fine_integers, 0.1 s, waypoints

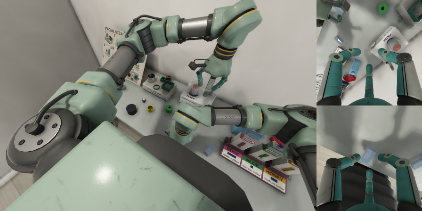R 287 73 56, 0 1 -100, 1 -100 0, 48, tips 0 -32 146, 27 16 146, -27 16 146. L 486 75 250, 0 0 -100, 33 95 0, 48, tips 0 32 147, 27 -16 147, -28 -16 147. Base. Camera 87 43 601, 48 34 -81, 58 -82 0
28692,7309,5646,-31365,-218,-44,4791,0,-3227,14619,2745,1614,14640,-2735,1612,14644,48560,7474,25025,5184,30976,38,4778,0,3202,14677,2729,-1613,14658,-2770,-1591,14679,0,0,0

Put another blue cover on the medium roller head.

28641,7281,3846,-31363,-103,-2,4775,0,-3236,14617,2725,1592,14629,-2749,1610,14638,48561,7469,25024,5186,30977,46,4825,0,3223,14710,2756,-1642,14667,-2789,-1601,14701,6,50,3
